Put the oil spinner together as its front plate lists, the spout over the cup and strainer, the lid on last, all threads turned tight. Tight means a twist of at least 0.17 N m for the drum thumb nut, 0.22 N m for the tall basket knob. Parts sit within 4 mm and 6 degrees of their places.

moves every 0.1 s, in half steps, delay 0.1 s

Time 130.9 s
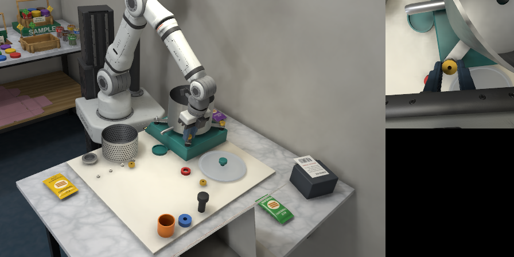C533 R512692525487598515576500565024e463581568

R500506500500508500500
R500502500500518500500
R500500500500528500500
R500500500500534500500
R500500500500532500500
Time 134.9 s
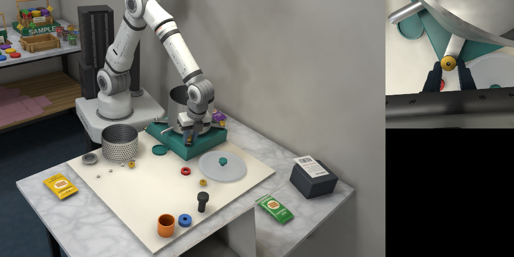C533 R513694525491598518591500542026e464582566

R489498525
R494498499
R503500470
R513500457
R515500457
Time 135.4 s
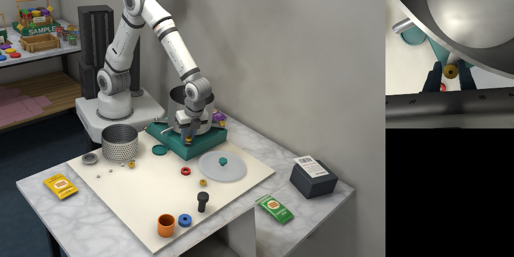C533 R512693526492598518591500542026e462581568

R511500471
R506500501
R499500526
R489500541
R483500544
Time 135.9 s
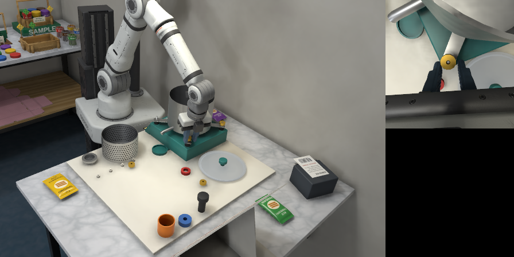C533 R513694524491598518591500542026e464582565

R486498531
R493498505
R501500476
R511502459
R514500463
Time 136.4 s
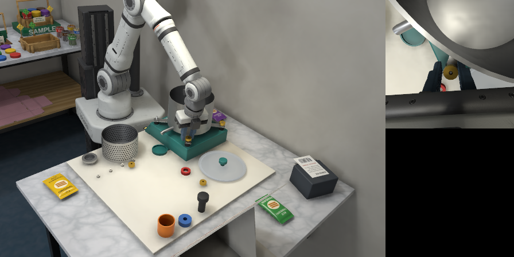C533 R512694526492598518591500542026e462581568

R511500475
R507500489
hold
hold
hold
R499500508
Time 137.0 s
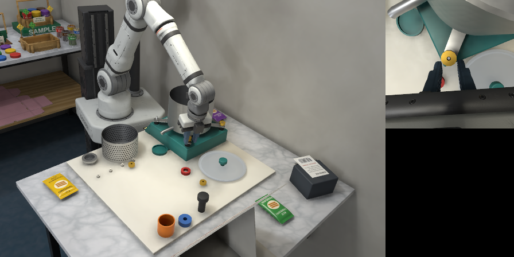C533 R514694522492598518591500542025e464583565

R498500520
R492500533
R485500543
R486500533
R491498511
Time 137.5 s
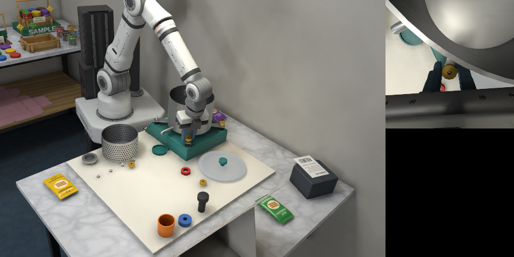C533 R511694528491598517591501542026e462581568

R500500484
R508500463
R515500455
R514500463
R507500489
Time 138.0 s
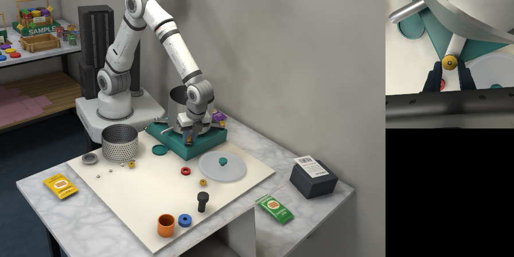C533 R513694523492598518591500542025e463582565

R502500514
R494500536
R485500545
R483500538
R490498519
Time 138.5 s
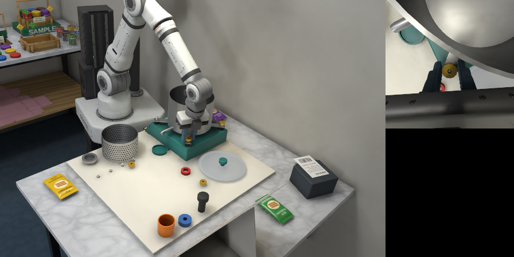C533 R511694528491598518591501542026e462581568

R497498488
R506500464
R515502455
R515500459
R510500483
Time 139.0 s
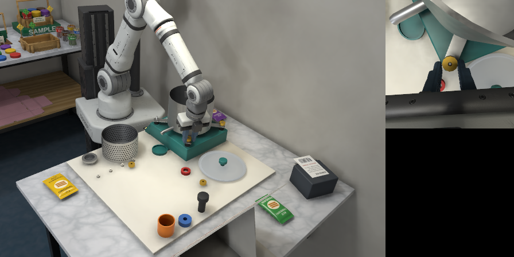C533 R513694523492598518591500542026e463582566

R503500508
R494500534
R487500545
R483498540
R487498523
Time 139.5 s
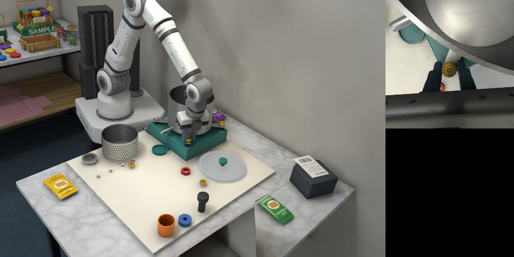C533 R512694528491598517591501542026e463581567

R497500494
R504500468
R513500457
R515500457
R511500477
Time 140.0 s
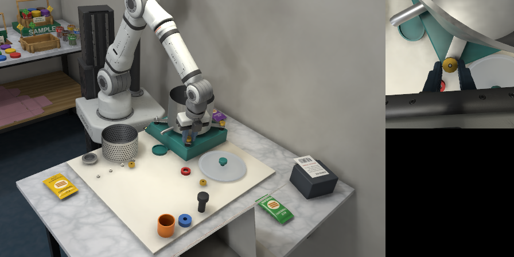C533 R513694523492598518591500542026e463582566

R506500503
R497500530
R487500543
R483500542
R487498529
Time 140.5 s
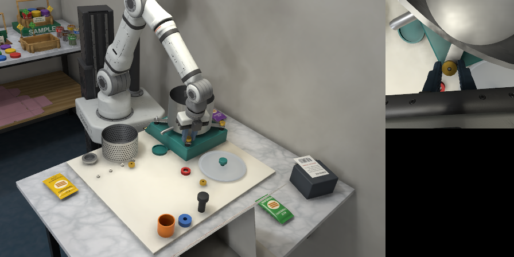C533 R512694527491598518591500542026e463582567

R494498499
R503500474
R513502459
R515502455
R511500471
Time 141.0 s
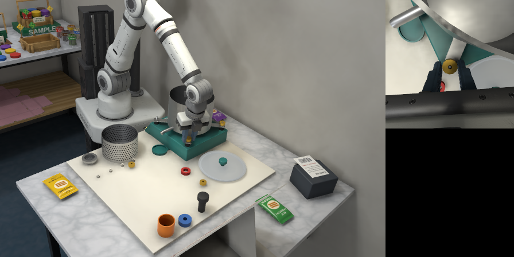C533 R513694524492598518591500542026e463582566

R507500495
R499500524
R489500541
R483498538
R487498525
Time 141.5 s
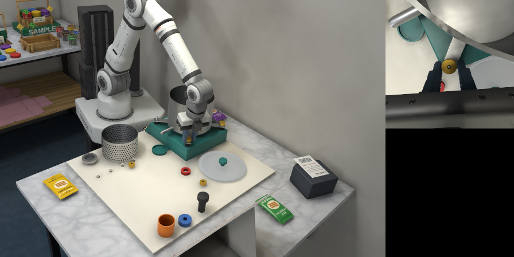C533 R512694526492598517591500542026e463582567

R498500500
R506500483
R508500483
hold
hold
